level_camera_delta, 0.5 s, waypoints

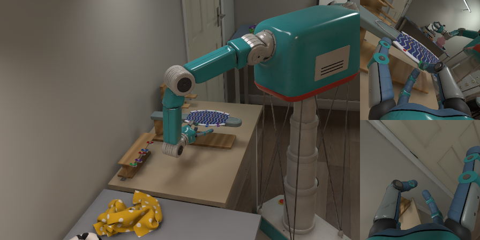R 357 742 2113, -76 9 64, 7 100 -6, 18, tips 0 -16 123, 96 0 108, 0 16 123, -92 0 112. L -16 861 1514, 46 8 88, 12 -99 3, 6, tips 0 10 123, 75 0 122, 0 -9 123, -75 0 122. Base. Camera 988, -5 48 88, 99 10 0

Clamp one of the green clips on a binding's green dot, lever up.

R500500500500500500501t500500500i500500500m500501500r496500496 L500500500500500500522t500510500i514500492m500488500r487500493 B500500500
